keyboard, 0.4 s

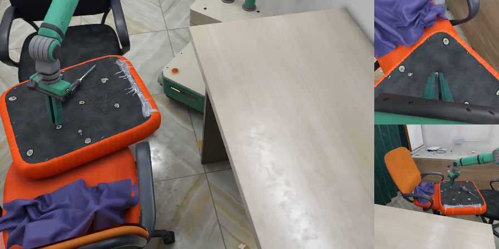R -446 1008 793, -9 97 -23, -90 2 44, 11. Camera 1684, 1 79 61, 100 -1 0

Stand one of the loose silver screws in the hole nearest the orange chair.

> f4 x4
